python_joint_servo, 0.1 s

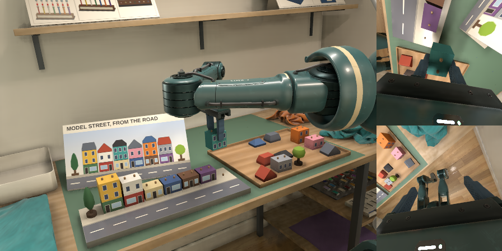R joints 137 66 -108 117 122 -98 59, 346 -262 1098, 1 12 -99, -12 -99 -12, 110. L joints 101 82 -101 113 92 -90 -40, 380 399 924, 0 0 -100, 94 34 0, 43. Torso joints 349. Base. Camera -556 619 1290, 94 -13 -32, -16 -98 -7
right.servo_j([2.387, 1.150, -1.885, 2.049, 2.134, -1.709, 1.038])
right.gripper.move(0.110)
left.servo_j([1.766, 1.437, -1.755, 1.968, 1.600, -1.564, -0.691])
left.gripper.move(0.043)
torso.move(0.349)
base.move(0.000, 0.000, 0.000)

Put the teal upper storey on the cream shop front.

left.servo_j([1.757, 1.574, -1.733, 1.947, 1.580, -1.600, -0.863])
left.gripper.move(0.033)
